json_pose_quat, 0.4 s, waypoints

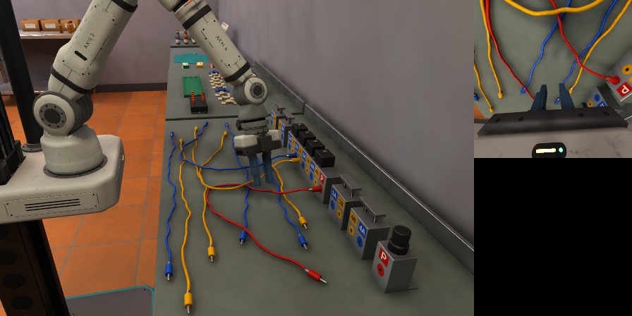R 543 -201 940, 9 -33 -94, 96 29 -1, 24. Base. Camera 303 -938 1377, 20 88 -44, 98 -22 1
{"arm": {"position": [0.543, -0.201, 0.940], "rotation": [0.136, 0.588, 0.791, -0.106], "gripper": 0.024}, "base": [0.000, 0.000, 0.000]}

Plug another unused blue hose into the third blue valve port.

{"arm": {"position": [0.484, -0.282, 0.933], "rotation": [0.106, 0.764, 0.622, -0.137]}}
